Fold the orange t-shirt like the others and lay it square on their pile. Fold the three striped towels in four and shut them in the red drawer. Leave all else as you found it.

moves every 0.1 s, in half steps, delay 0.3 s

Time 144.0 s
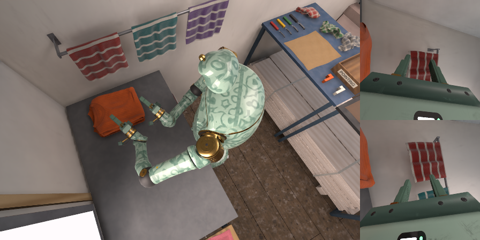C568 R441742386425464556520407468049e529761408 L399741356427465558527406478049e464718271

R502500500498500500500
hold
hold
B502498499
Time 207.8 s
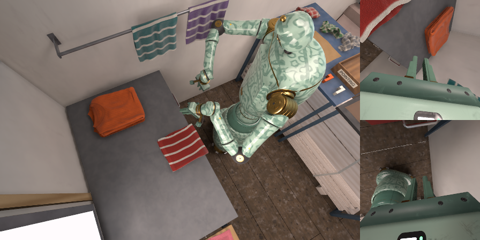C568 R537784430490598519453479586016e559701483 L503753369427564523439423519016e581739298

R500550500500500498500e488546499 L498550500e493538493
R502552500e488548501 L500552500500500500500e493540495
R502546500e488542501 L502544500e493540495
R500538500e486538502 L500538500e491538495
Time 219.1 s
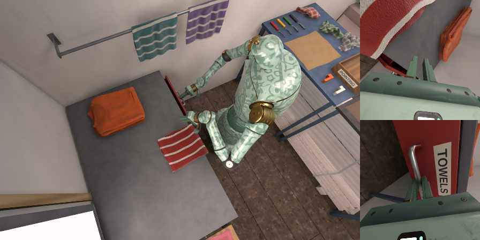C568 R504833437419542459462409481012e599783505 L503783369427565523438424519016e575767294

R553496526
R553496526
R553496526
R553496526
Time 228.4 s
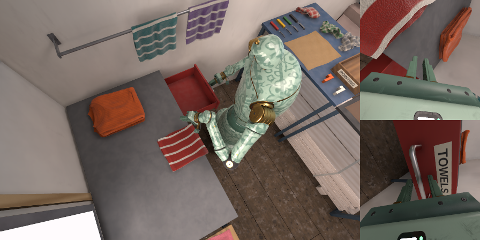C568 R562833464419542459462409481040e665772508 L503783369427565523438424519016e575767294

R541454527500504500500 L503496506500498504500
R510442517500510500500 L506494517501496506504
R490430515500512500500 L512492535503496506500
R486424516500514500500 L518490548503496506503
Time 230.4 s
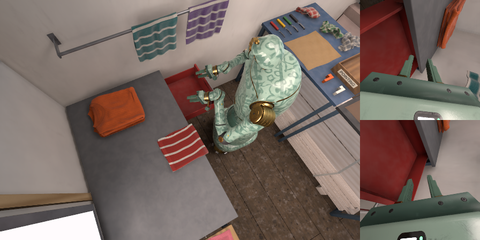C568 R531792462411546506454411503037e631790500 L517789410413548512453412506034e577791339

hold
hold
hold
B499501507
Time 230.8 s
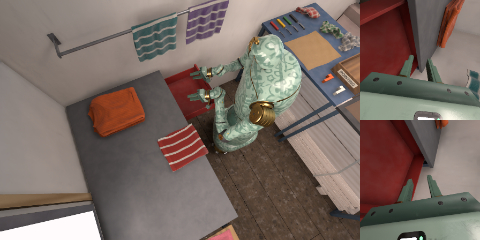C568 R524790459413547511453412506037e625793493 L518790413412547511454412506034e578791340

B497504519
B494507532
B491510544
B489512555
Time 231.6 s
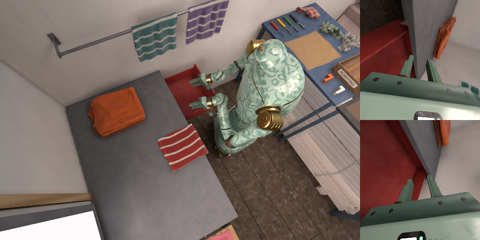C568 R521790435412547497453412498037e614793483 L521790388412547497453412498034e595791324

B485515575
B486515571
B488513564
B490511556
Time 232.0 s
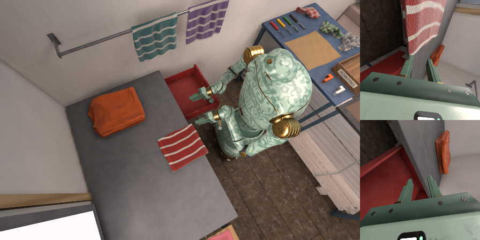C568 R522790401415547477454412488037e602793468 L533790355415547477455412488034e619791309

B492510547
B494508534
B496504521
hold
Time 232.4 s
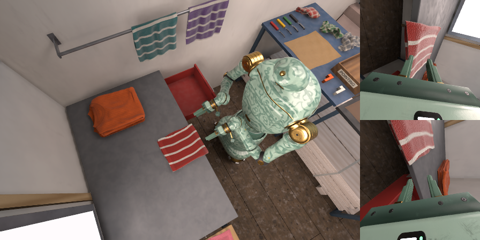C568 R529790373420547462458412480037e596793455 L549790330420547462458412480034e640791301

hold
hold
hold
hold
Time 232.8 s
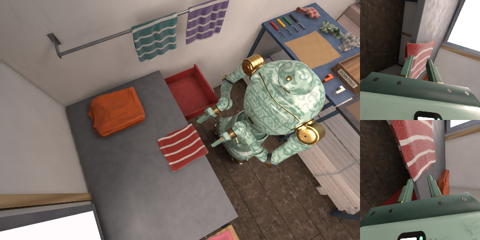C568 R532790365423547458459412477037e594793452 L554790324422547458459412478034e645791300

hold
R500510500498500504500 L500514500495500509509
R499522502496500507504 L498528499490500518516
R499526502495502509500 L498532499487502523500
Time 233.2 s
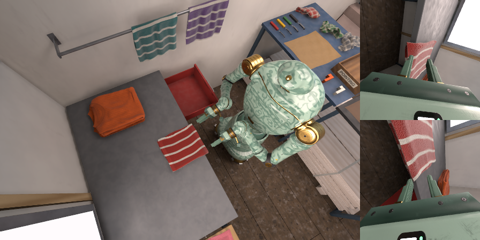C568 R532790365423547458459412478037e594793452 L554790324422547458459412478034e645791300

R497524501495502509507 L498528499487502523508
R498524499495502509500 L498528499487502523500
R500524500495500509508 L496526498488502521500
R496524498495500509500 L495528497489500519500
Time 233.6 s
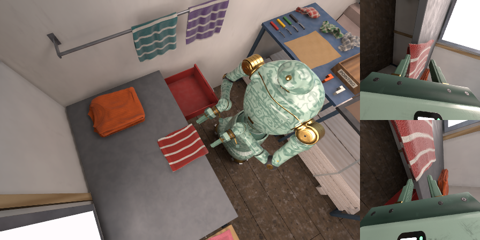C568 R531795366420541457464409481037e596792456 L553796323416531455473405485058e647790295

R493522496495500509500 L491528495490500518500
R488520493496500507500 L486524492491500516500
R481518489496500507500 L480518487492500514503
R475512487 L474510486495500509500
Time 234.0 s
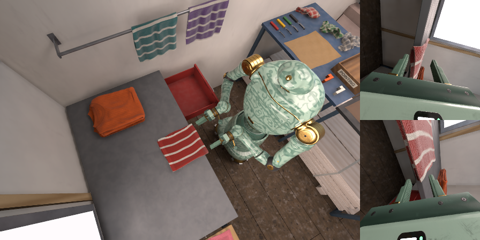C568 R530801365417534456470406484045e597792457 L552802323413515454487401493058e648790294

R474504486 L471502486e477490492
R472500485 L470498484
R472500485 L470496484
R481500489 L481498489
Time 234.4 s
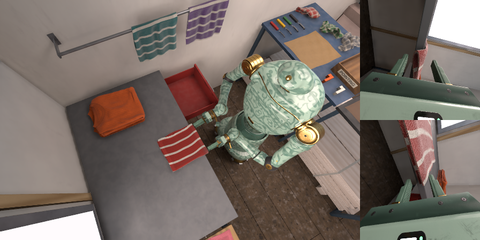C568 R525803362416531456473405486045e595792455 L546805320412507453494400497061e644789294

hold
hold
hold
hold
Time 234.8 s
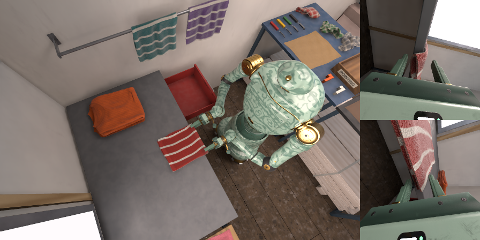C568 R521804360416531456473405486045e592793452 L542805318412507453494400497061e641787293

hold
R502498501500500500492 L500498500500500500492
hold
L500498500500500500492
R500500500500500500492
L502500501500500500492
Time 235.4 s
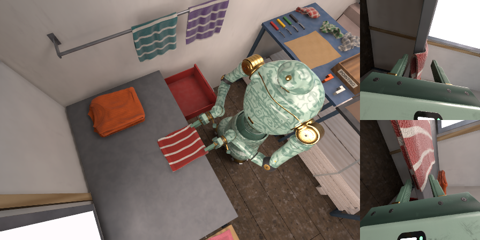C568 R521804360416531456472405486037e592793452 L542805318412507453494400497053e641787293

R500498500500500500492
L500500500500500500492
R500498500500500500492
L500498500500500500492
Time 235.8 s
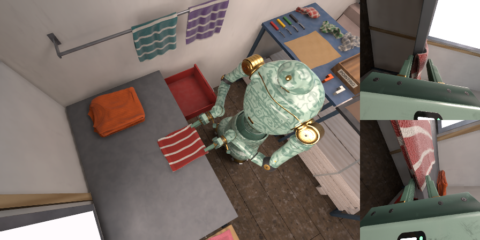C568 R521804360416531456472405486021e592793452 L542805318412507453494400497036e641787293

R502500501500500500494
L502498501500500500492
R500500500500500500497
R500500500 L500500500500500500494
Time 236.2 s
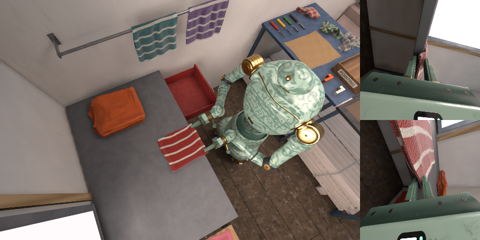C568 R521803360416531456472405486006e592793452 L542805318412507453494400497020e641787293

hold
L500502500500500500497
hold
hold
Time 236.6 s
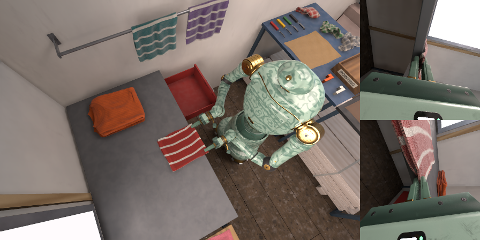C568 R521803360416531456473405486005e592792452 L542804318412507453494400497009e641787293

L498506499
L498506499501500498497
hold
hold
Le486488488
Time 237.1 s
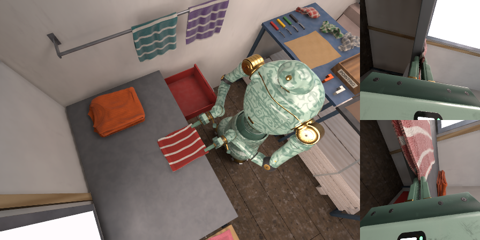C568 R521803360416531456473405486005e592793452 L542804318412506453495400497007e641787293

Le463470473
L498506499e449458465
Le444452469
Le441450474
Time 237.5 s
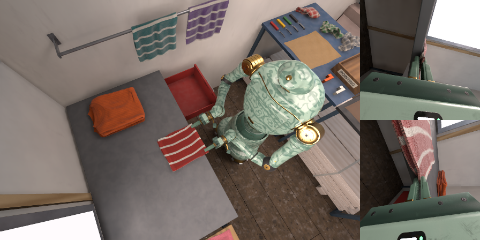C568 R521803360416531456473405486005e592792452 L542804318412506453495400497007e638785291

Le441448483
L497506501502502496497e441446488
L499504502e441444495
Le442444502
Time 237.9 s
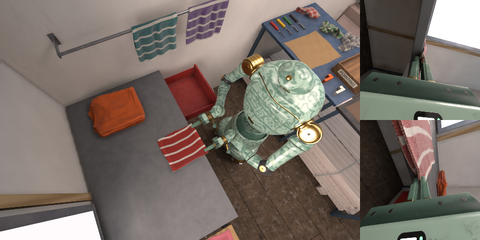C568 R521803360416531456473405486005e592793452 L542804318412505453495400497007e625774286

R498484499 L498488499501500494500e456448496
R497462496 L497464496503500490500e477456483
R495446497 L495446497507500488500e489460474
R493442496 L493440496508500486500e492460473
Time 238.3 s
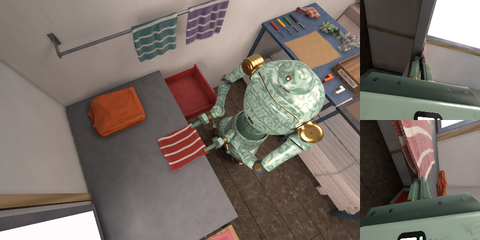C568 R521803360416531456472405485005e592793452 L542803318411506454495400497006e614763285

R489446494 L489444494508500486500e494458474
R484446491499500502500 L486444492509500484500e493456476
R484448491 L486444492509500484500e492454477
R484448491 L486446492509500484500e493456480
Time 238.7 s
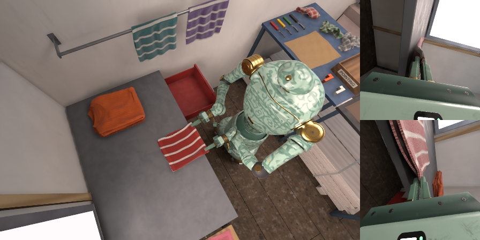C568 R520792359416531456472405485005e588792450 L541793317413517455485401492006e613754279

R484446491501498498500 L488444493508498486500e494460485
R484444491502496496500 L491442495507496488500e494468490
R486442492503496495500 L493440496505494491500e494472494
R486440492503496495500 L494442494504494493500e493476496
